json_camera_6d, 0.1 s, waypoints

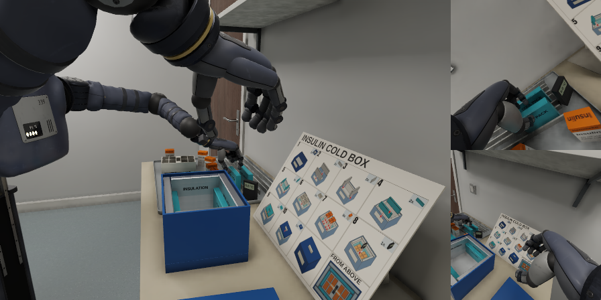R 8 -36 367, 0 72 69, 85 -36 38, 44, tips 15 17 124, 21 76 125, 4 76 125, -13 76 121, -27 79 109. L 32 68 1022, 27 90 34, -93 33 -17, 14, tips 15 -27 124, 15 -67 125, 6 -43 74, -10 -40 66, -22 -39 60. Base. Camera 435, 2 -96 -27
{"right": {"position": [0.008, -0.036, 0.367], "rotation": [-0.523, -0.590, 0.615, 0.853, -0.363, 0.377], "gripper": 0.044, "thumb": [0.015, 0.017, 0.124], "index": [0.021, 0.076, 0.125], "middle": [0.004, 0.076, 0.125], "ring": [-0.013, 0.076, 0.121], "little": [-0.027, 0.079, 0.109]}, "left": {"position": [0.032, 0.068, 1.022], "rotation": [0.262, 0.267, -0.927, -0.928, 0.335, -0.166], "gripper": 0.014, "thumb": [0.015, -0.027, 0.124], "index": [0.015, -0.067, 0.125], "middle": [0.006, -0.043, 0.074], "ring": [-0.010, -0.040, 0.066], "little": [-0.022, -0.039, 0.060]}, "base": [0.000, 0.000, 0.000]}

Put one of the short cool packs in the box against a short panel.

{"right": {"position": [0.008, -0.037, 0.367], "rotation": [-0.524, -0.589, 0.615, 0.852, -0.364, 0.377], "gripper": 0.043, "thumb": [0.015, 0.018, 0.124], "index": [0.021, 0.076, 0.125], "middle": [0.004, 0.076, 0.125], "ring": [-0.012, 0.076, 0.122], "little": [-0.027, 0.079, 0.109]}, "left": {"position": [0.032, 0.082, 1.026], "rotation": [0.271, 0.266, -0.925, -0.925, 0.338, -0.174], "gripper": 0.011, "thumb": [0.016, -0.030, 0.123], "index": [0.016, -0.064, 0.125], "middle": [0.006, -0.044, 0.073], "ring": [-0.010, -0.040, 0.065], "little": [-0.021, -0.039, 0.060]}, "base": [0.000, 0.000, 0.000]}
